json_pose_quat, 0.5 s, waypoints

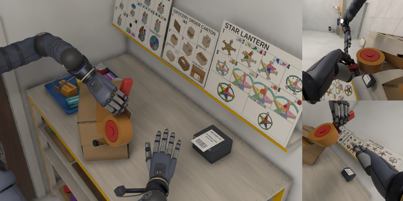R 559 -327 1058, 42 53 -74, 46 58 67, 30, tips 55 104 74, 27 144 97, 4 153 102, -17 145 98, -40 123 85. L 512 -125 1166, 62 -4 -78, 7 100 0, 16, tips 17 -29 124, 21 -61 126, 4 -60 125, -13 -59 119, -27 -60 109. Base. Camera 123 -1054 1993, 38 68 -62, 88 -48 0
{"right": {"position": [0.559, -0.327, 1.058], "rotation": [0.119, 0.306, 0.881, 0.339], "gripper": 0.030, "thumb": [0.055, 0.104, 0.074], "index": [0.027, 0.144, 0.097], "middle": [0.004, 0.153, 0.102], "ring": [-0.017, 0.145, 0.098], "little": [-0.040, 0.123, 0.085]}, "left": {"position": [0.512, -0.125, 1.166], "rotation": [0.330, 0.031, 0.944, -0.011], "gripper": 0.016, "thumb": [0.017, -0.029, 0.124], "index": [0.021, -0.061, 0.126], "middle": [0.004, -0.060, 0.125], "ring": [-0.013, -0.059, 0.119], "little": [-0.027, -0.060, 0.109]}, "base": [0.000, 0.000, 0.000]}

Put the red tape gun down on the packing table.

{"right": {"position": [0.558, -0.326, 1.058], "rotation": [0.118, 0.305, 0.882, 0.338], "index": [0.027, 0.143, 0.097], "ring": [-0.018, 0.144, 0.098]}, "left": {"position": [0.505, -0.167, 1.053], "rotation": [0.361, 0.034, 0.932, 0.019], "gripper": 0.001, "thumb": [0.013, -0.063, 0.109], "index": [0.020, -0.043, 0.119], "middle": [0.005, -0.055, 0.123], "ring": [-0.011, -0.053, 0.117], "little": [-0.027, -0.058, 0.109]}}
